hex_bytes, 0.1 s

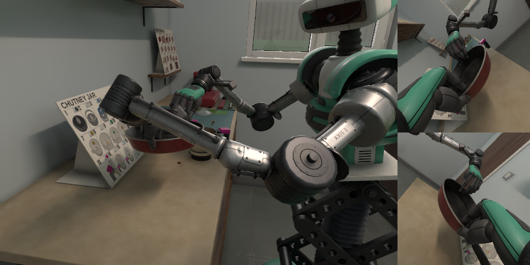R -39 250 839, -28 91 -30, -37 -39 -85, 0, tips 16 42 124, 20 54 126, 6 53 126, -13 55 121, -27 53 108. L -108 246 641, -5 93 36, -21 34 -91, 0, tips 17 -41 124, 23 -53 126, 5 -53 125, -12 -54 121, -27 -58 109. Base. Camera 1244, 1 32 95, 100 -3 0

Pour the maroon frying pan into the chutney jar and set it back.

800800800800800800FFF800800800800800800800800800800800800800800800800800800800800800FFF8008008008008008008008008008008008008008008007FD944804
